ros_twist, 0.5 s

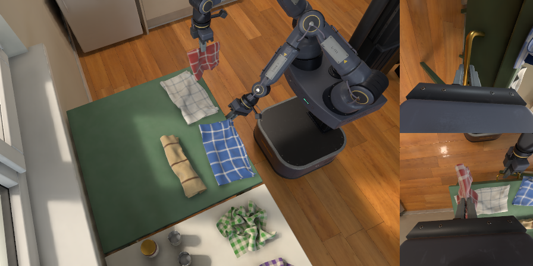R 570 -242 988, 0 0 -100, 0 100 0, 4. L 558 -19 716, 71 0 -70, 70 0 71, 12. Base. Camera 920 570 1867, -17 -45 -88, -91 41 -3

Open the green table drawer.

right_twist: {linear: {x: 0.000, y: 0.000, z: 0.000}, angular: {x: 0.00, y: 0.00, z: 0.00}}
right_gripper: {position: 0.006}
left_twist: {linear: {x: -0.018, y: 0.001, z: 0.000}, angular: {x: 0.01, y: 0.01, z: 0.01}}
left_gripper: {position: 0.000}
cmd_vel: {linear: {x: 0.000, y: 0.000}, angular: {z: 0.000}}
